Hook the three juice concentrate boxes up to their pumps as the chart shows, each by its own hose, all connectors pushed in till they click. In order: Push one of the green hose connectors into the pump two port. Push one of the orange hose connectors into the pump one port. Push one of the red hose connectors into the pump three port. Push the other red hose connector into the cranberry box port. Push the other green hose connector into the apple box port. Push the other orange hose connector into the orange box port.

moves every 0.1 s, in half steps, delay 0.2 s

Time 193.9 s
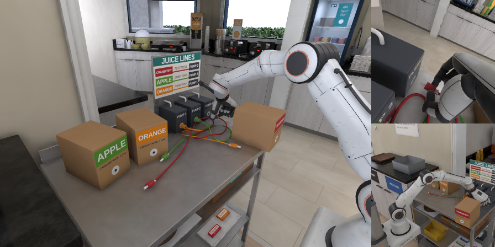C526 R546625511481596518568500573004t529548654i526583657m509564588r486561579l469559572e581526385

R490496510499484498500
R489496509499490498500
R487496510500494500500
R489496509
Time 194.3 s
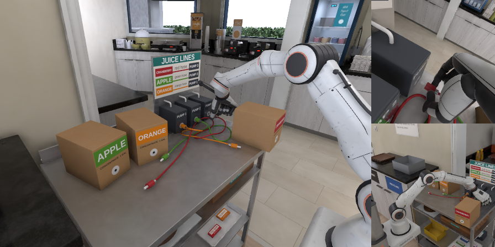C526 R544625513480597514559500580004t528548654i526583657m509564589r486561579l469559572e581527386

R491498507
R495498504t499510496i502488493
Rt499512495i502485492
Rt500514494i503483490
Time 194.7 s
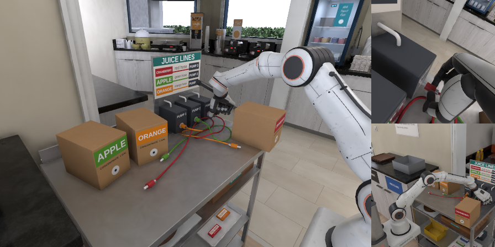C526 R542625515480597513558500581004t528548654i526584657m509564589r486561579l469559572e580529388

Rt500517493i504481489
Rt501519491i505479487
Rt501521490i505477486
hold
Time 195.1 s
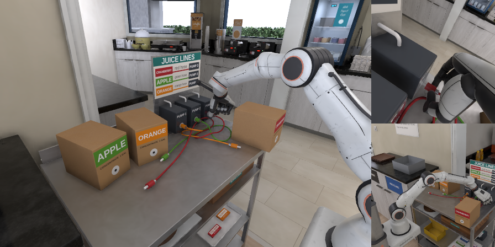C526 R542625516480597514558501581003t528549653i525583657m509564589r486561579l469559572e580529388

hold
hold
hold
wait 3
Rt500520491i505477485
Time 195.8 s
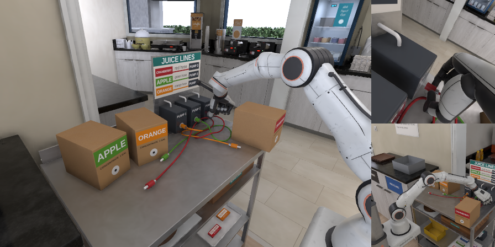C526 R542625516480597514558500581003t528549653i525583657m509564589r486561579l469559572e580529388

hold
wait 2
R497496500
R496496501500500500500
R489496506495500507500
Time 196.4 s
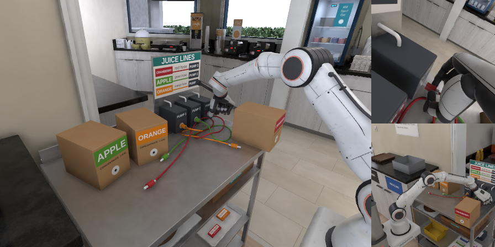C526 R542625516480597514558500581003t527549653i525583657m509564589r486561579l469559572e580529388

R483496508493500508500
R479496512505498496500
R476494509516498485500
R478492507511498491500t503521490i505477487
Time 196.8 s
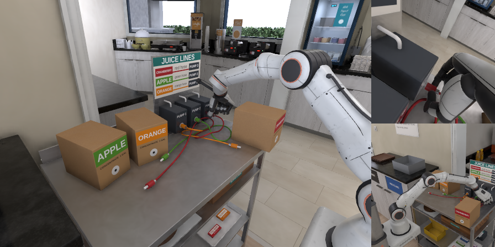C526 R541625517477597511559505581003t526549653i525583657m509564589r486561579l469559572e580532389

R481494508498498504500
hold
hold
hold
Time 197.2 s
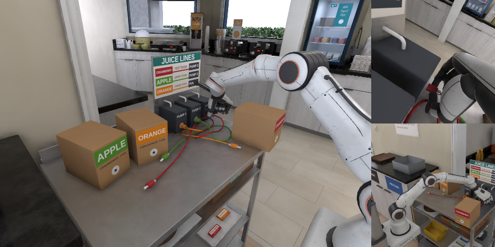C526 R540625518480597515559500580002t523550653i525583656m509564589r486561579l469559572e579532389

hold
R490496500
R495498497497496500500
R494498499494498505500
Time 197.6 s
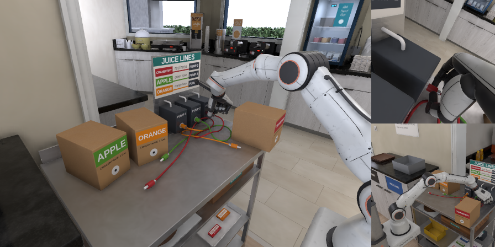C526 R540625518480597515559500581002t523550653i525583657m509564589r486561579l469559572e579532389

R491498502492498506500
R485496504503498495500
R477496506515498483500
R475494507510498490500
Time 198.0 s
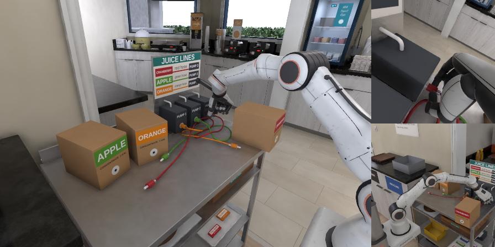C526 R540625518477597511559505581003t523550653i525583657m509564589r486561579l469559572e580532390

R478494507497496502500
R482496506
R482496506498496501500
hold
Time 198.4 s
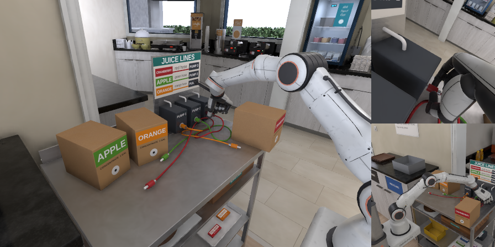C526 R539625518480597514559500580002t522550653i525584657m509564589r486561579l469559572e578533390

hold
R487498503
R490498500500496500500
R491498502494496505500
R488498504492498506500
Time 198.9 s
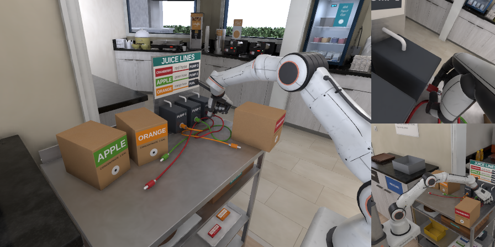C526 R539625518480597514559500581002t522550652i525584657m509564589r486561579l469559572e579533390

R485498504503498495500
R482498504515498483500
R481498505503498495500
R481496508487496510500
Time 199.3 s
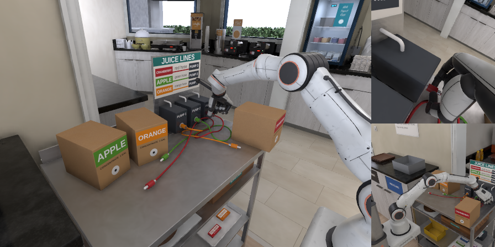C526 R539625518480597515559500581002t522550652i525584657m509564589r486561579l469559572e578533389

R483498508496496501500
R485496504513496487500
R484496502505498496500
R485496504487498513500
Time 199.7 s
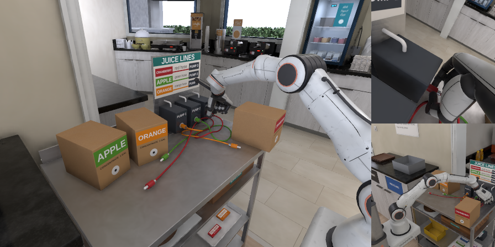C526 R539625519480597514559500581003t523550652i525583657m509564589r486561579l469559572e578533390

R487496506491496507500
R484496505503496495500
R482496504507496492500
hold
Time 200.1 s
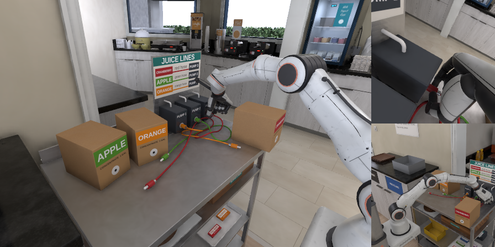C526 R538625518477597511559505580003t523549653i525583657m509564589r486561579l469559572e579534391

hold
R487496503t503516493i503482490
R488496501t501505498i501493497
R491498502t500499500i500500501
